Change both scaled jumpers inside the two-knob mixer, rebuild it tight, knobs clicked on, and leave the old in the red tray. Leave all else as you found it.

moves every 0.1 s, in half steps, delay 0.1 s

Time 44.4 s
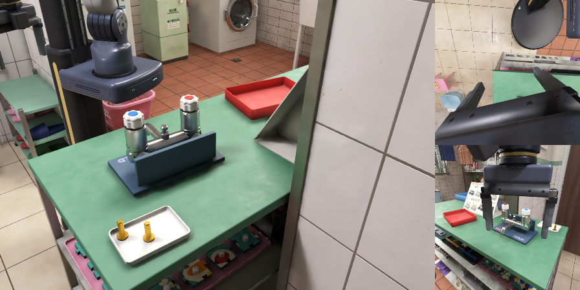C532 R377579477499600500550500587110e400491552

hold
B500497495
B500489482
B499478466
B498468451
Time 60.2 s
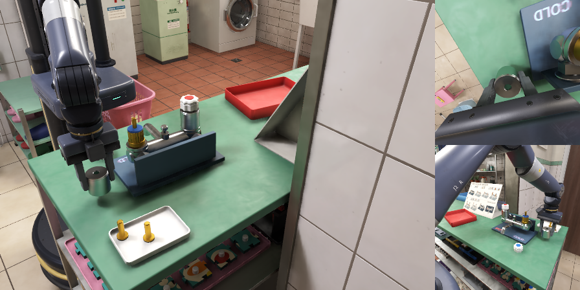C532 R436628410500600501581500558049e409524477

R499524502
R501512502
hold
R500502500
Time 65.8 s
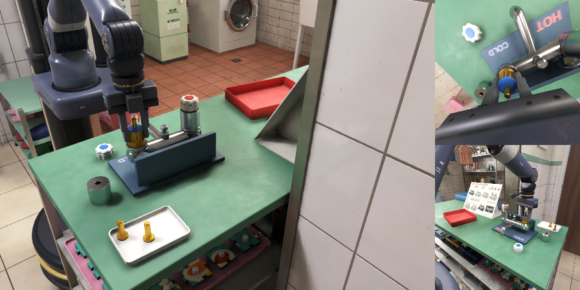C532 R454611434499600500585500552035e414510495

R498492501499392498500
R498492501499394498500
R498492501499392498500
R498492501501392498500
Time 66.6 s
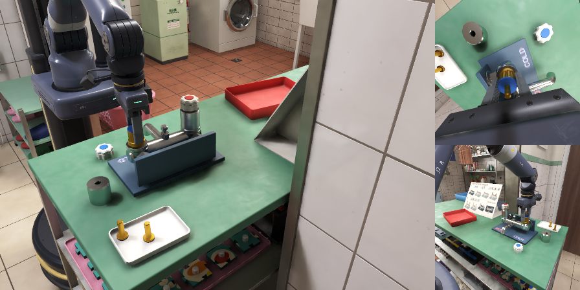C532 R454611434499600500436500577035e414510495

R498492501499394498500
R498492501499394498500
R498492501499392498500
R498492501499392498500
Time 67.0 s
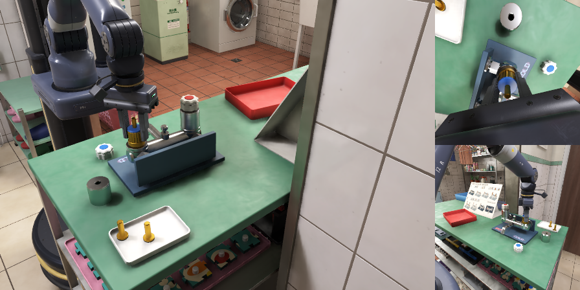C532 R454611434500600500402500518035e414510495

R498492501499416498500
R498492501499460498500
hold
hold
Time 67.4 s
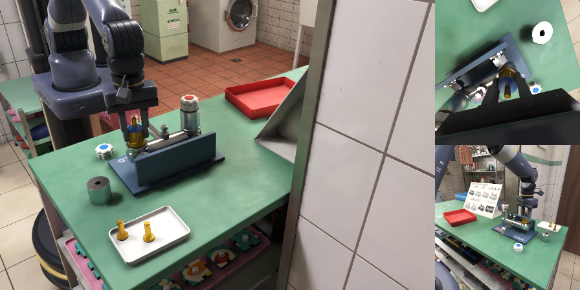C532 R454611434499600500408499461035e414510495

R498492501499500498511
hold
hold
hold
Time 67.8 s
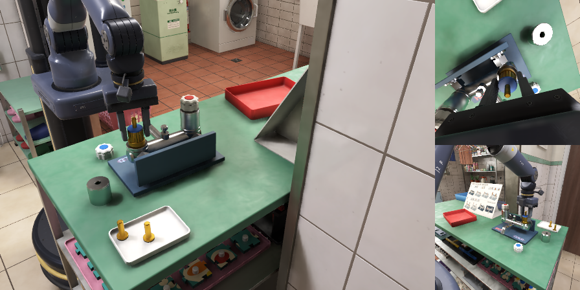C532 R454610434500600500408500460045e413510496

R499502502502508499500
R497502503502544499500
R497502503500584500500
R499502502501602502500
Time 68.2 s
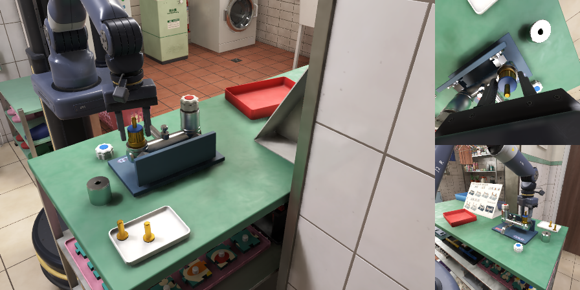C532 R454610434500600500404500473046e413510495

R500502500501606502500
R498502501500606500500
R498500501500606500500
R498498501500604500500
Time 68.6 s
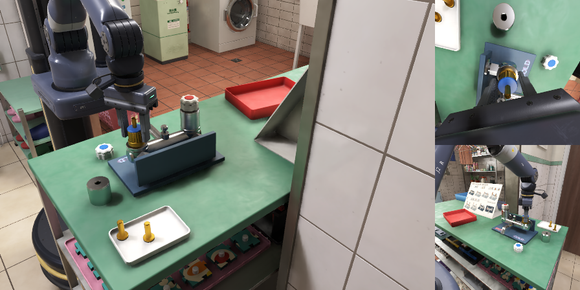C532 R454611434500600500413500549046e413510495

R499498502500604500500
R499498502500604500500
R499498502502606501500
R498498501502606501500
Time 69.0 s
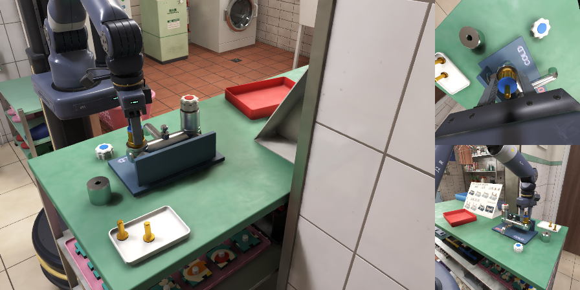C532 R454611434500600500472500596046e413510496

R498498501500606500500
R498498501500604500500
R498498501500606500500
R498500501500606500500
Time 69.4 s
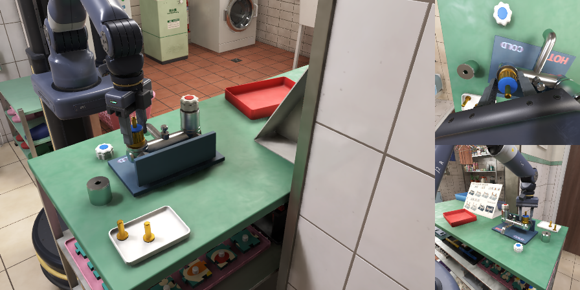C532 R454611434500600500549500587046e413510495

R499498502500606500500
R499498502502604499500
R498498501502606499500
R498500501501606502500
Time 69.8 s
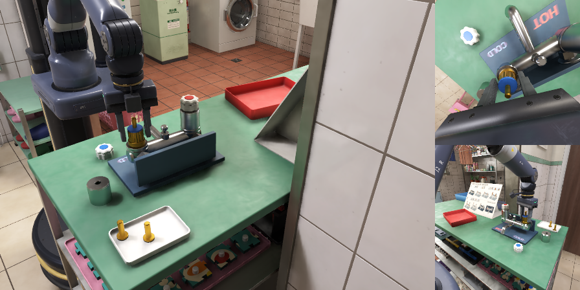C532 R454611434500600500596500527046e413510496

R498498501501604502500
R498498501500604500500
R498498501500606500500
R499498502500606500500
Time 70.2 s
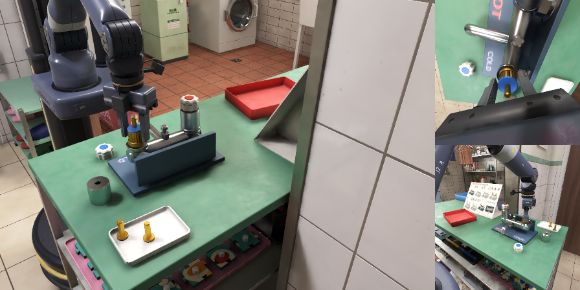C532 R454611434500600500587500451046e413510495

R499498502500604500500
R498498501500606500500
R498500501500606500500
R498500501500606500500
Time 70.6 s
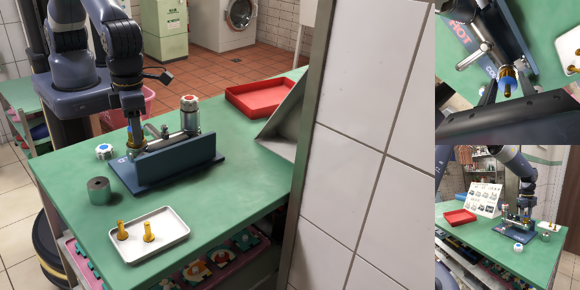C532 R454611434500600500526500403046e413510495

R499498502500604500500
R499498502500604500500
R498498501501598502500
R498498501501562502500
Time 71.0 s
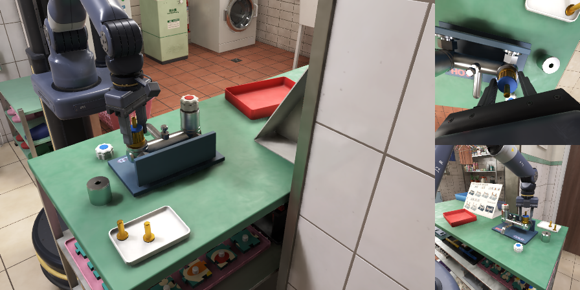C532 R454611434500600500450500414046e413510496

R500498500500524500500
hold
hold
R498500501500498500460
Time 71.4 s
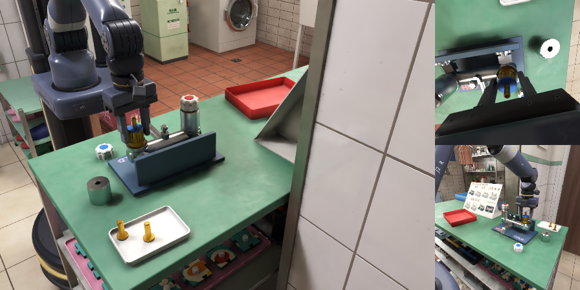C532 R454611434500600500427500431046e414510495

R499500502500498500460
R499498502500500500460
R496498501500500500464
R498498501499492498500
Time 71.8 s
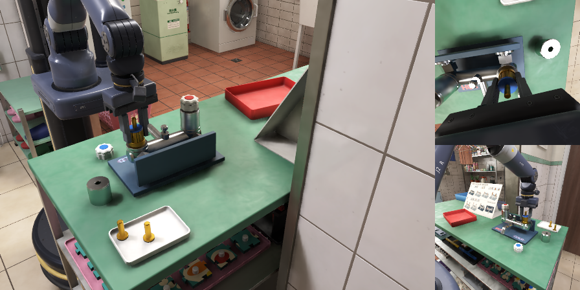C532 R454611434500600500428500431035e414510495

R498496501499456498500
R498494501499418498500
R498492501499398498500
R498492501499394498500
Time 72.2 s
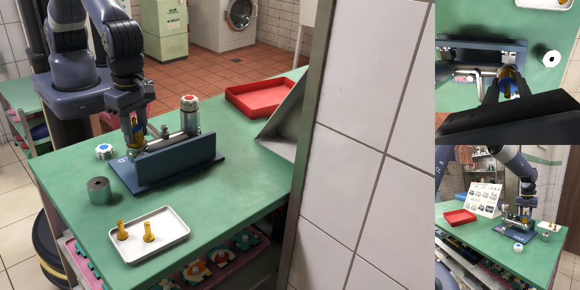C532 R454611434500600500453500412035e414510495

R498492501499394498500
R498492501499394498500
R498492501499394498500
R498492501499394498500
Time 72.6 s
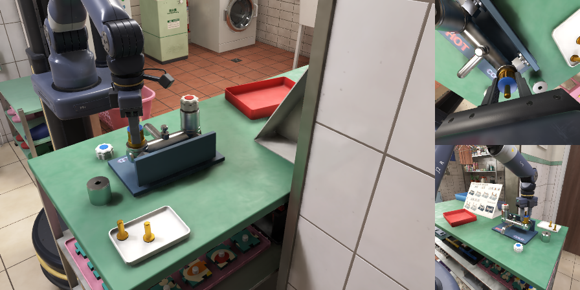C532 R454611434500600500530500405035e414510496

R498492501499394498500
R498492501499394498500
R498492501499394498500
R498492501499394498500
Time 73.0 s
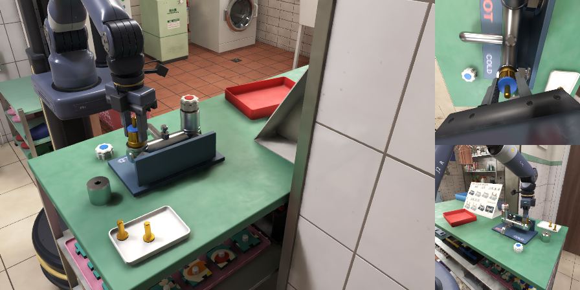C532 R454611434499600500589500454035e414510496

R498492501499394498500
R498492501499396498500
R498492501501394498500
R498492501501394498500
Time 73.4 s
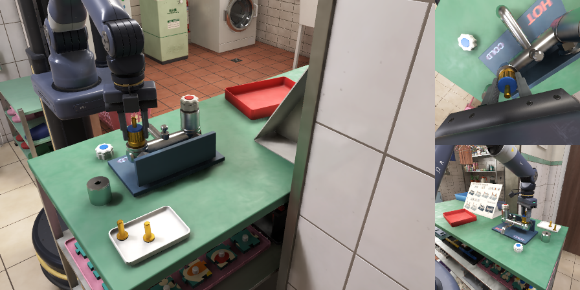C532 R454611434499600500592501540035e414510496

R498492501499394498500
R498492501499394498500
R498492501501394498500
R498492501501394498500
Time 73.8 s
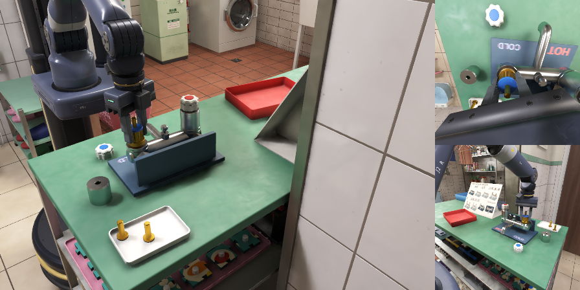C532 R454611434499600500545501589035e414510496

R498492501501394498500
R498492501501394498500
R498492501501394498500
R498492501501394498500
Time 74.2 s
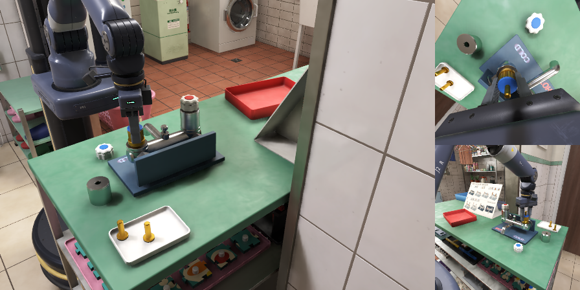C532 R454611434500600500459500591035e414510496

R496492501499394498500
R496492501500394500500
R496492501500396500500
R498492501499394498500
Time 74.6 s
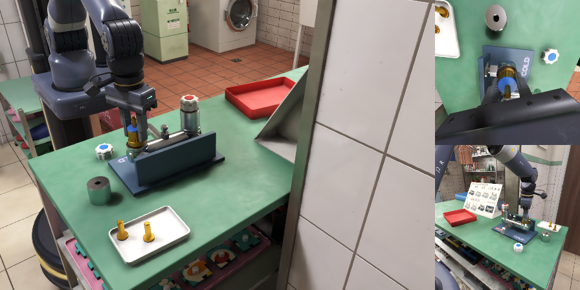C532 R454611434500600500406500535035e413510496

R498492501499394498500
R498492501499400498500
R498492501499438498500
R498492501499478498500
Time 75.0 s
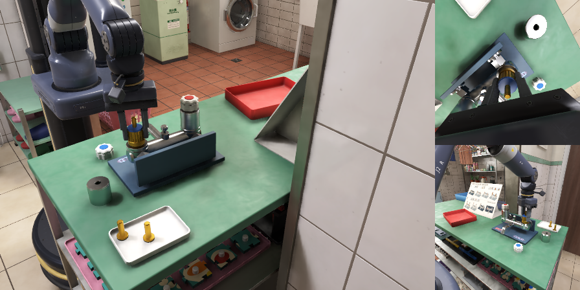C532 R454611434499600500405499469035e414510496

R498492501499496498500
hold
hold
R498492501499500498511
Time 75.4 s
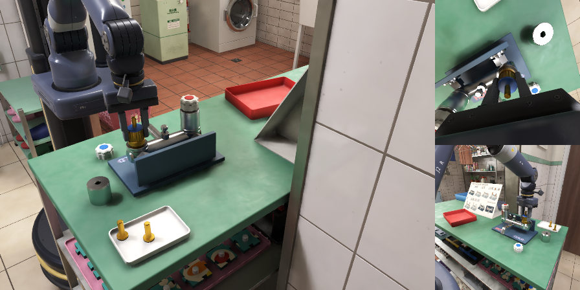C532 R454611434499600500409499459035e414510496

hold
hold
hold
R499502502500508500500
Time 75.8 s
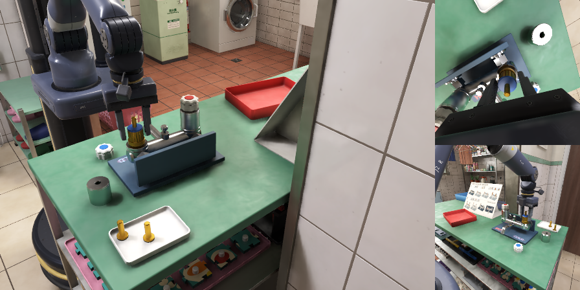C532 R454610434500600500409500459046e413509496

R497502503500544500500
R499502502502582499500
R498502501502602499500
R498502501501606502500
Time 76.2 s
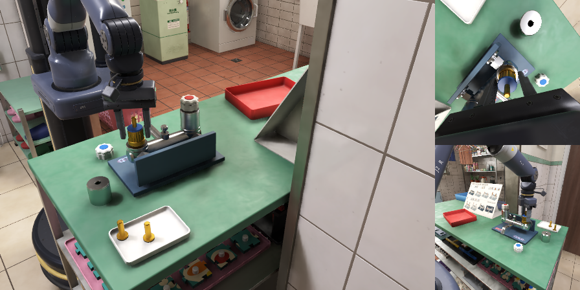C532 R454610434500600500400500500046e413510496

R498500501501604502500
R499498502500606500500
R498498501500606500500
R498498501500604500500
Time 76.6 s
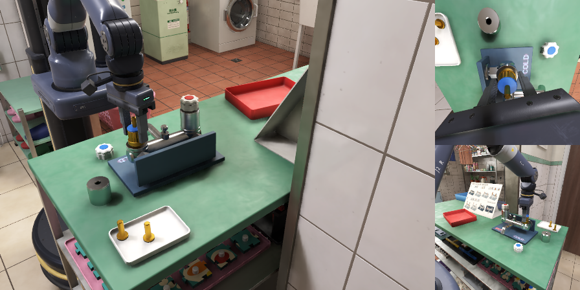C532 R454611434500600500430500571046e413510496

R498498501500606500500
R499498502500606500500
R499498502502606499500
R498498501502604499500
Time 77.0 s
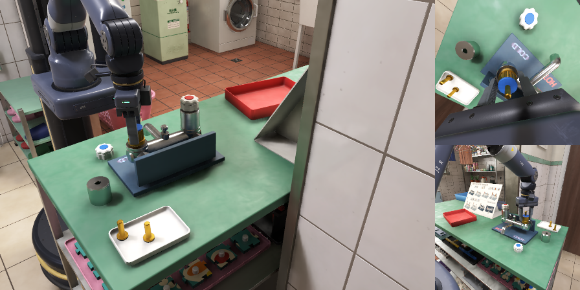C532 R454610434500600500502500600046e413510496

R498498501501604502500
R498500501501604502500
R499500502500606500500
R498498501500606500500
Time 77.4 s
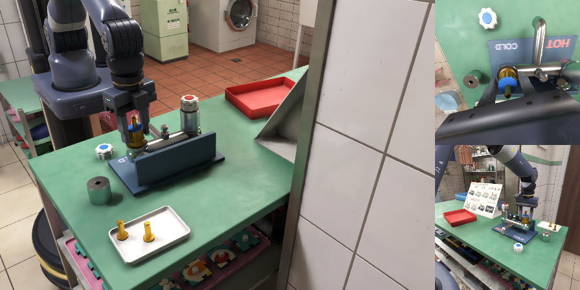C532 R454611434500600500572500570046e414510496

R498498501500606500500
R498498501500604500500
R499498502502604499500
R499498502502604499500
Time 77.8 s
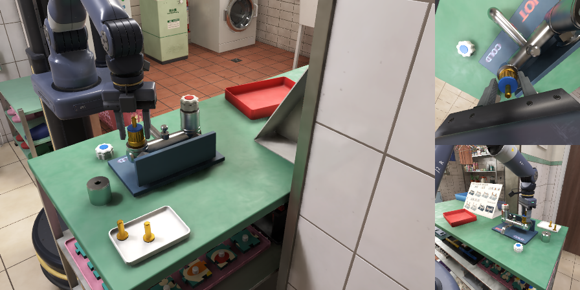C532 R454611434500600500600500497046e413510496

R498498501500604500500
R498498501500606500500
R498498501500606500500
R498500501501606502500
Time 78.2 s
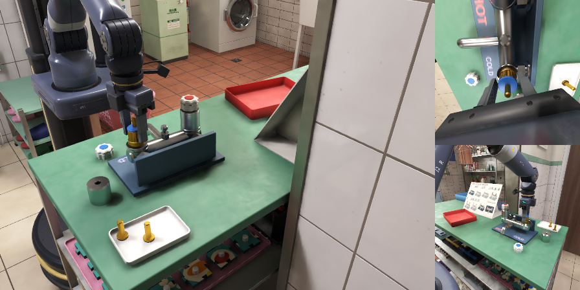C532 R454610434500600500569500427046e413510496

R499498502501606502500
R501498502500606500500
R498498501500606500500
R498500501500604500500
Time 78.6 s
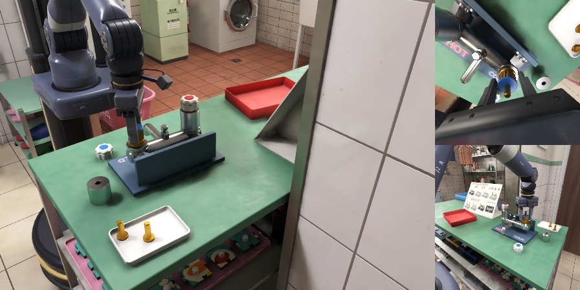C532 R454610434500600500496500400046e413510496

R498498501500606500500
R499498502500600500500
R498498501500562500500
hold
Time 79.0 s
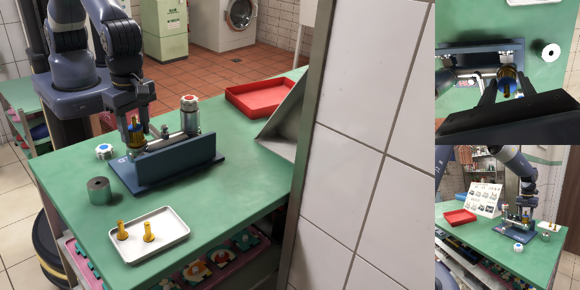C532 R454610434500600500429500430046e413510496

R498498501500504500500
hold
hold
R499498502500498500460
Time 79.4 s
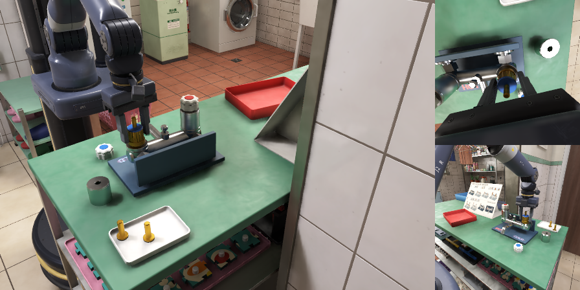C532 R454610434500600500427500431046e413510496

R499500502500498500460
R498500501500500500460
hold
R498500501500492500500
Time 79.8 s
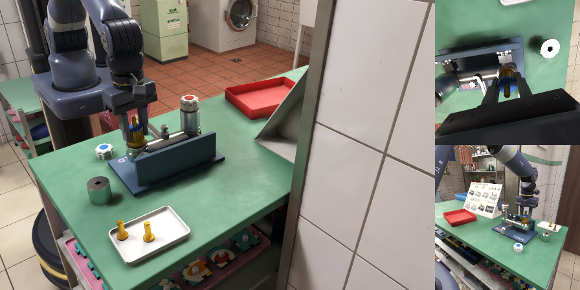C532 R454610434500600500428500431035e413510496

R498498501500456500500
R498496501500418500500
R498494501499398498500
R498494501499394498500
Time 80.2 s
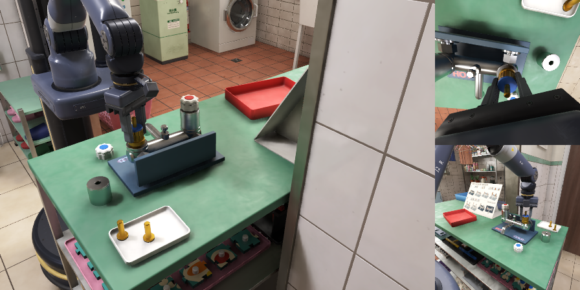C532 R454610434500600500472500404035e413510496

R498494501499396498500
R498494501499394498500
R498494501499396498500
R499494502499396498500
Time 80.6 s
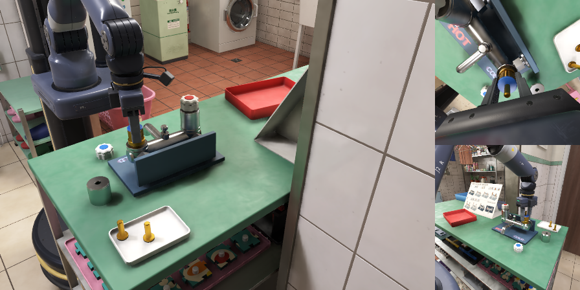C532 R454610434499600500539500408035e413510496

R499494502499394498500
R499494502499394498500
R499494502499394498500
R499494502499396498500
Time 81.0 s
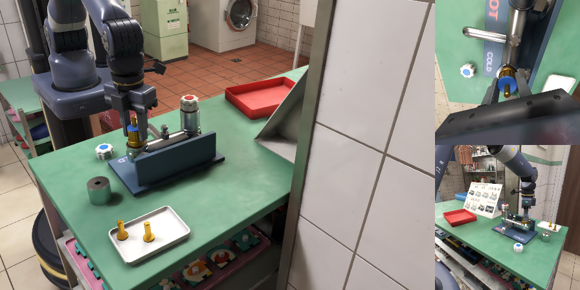C532 R454610434499600500593501463035e413510496

R499494502501396498500
R497494503501394498500
R497494503501394498500
R497494503501394498500
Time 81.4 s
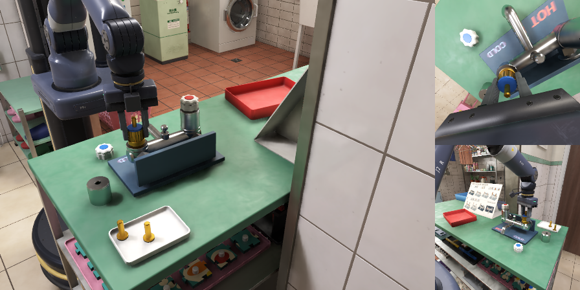C532 R454610434499600500592501540035e414510496

R497494503501394498500
R497494503501396498500
R497494503501396498500
R496494501501394498500
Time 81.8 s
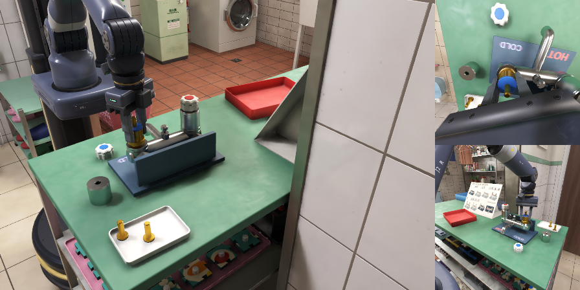C532 R454610434499600500536501593035e414510496

R496494501501394498500
R496494501501396498500
R496494501501394498500
R496494501499396498500
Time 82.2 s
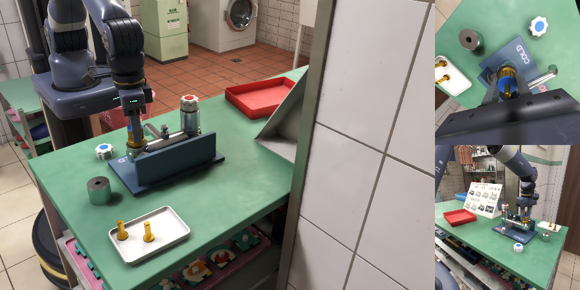C532 R454610434500600500459500591035e413510496

R496494501499396498500
R496494501499394498500
R496494499499394498500
R496494499499394498500
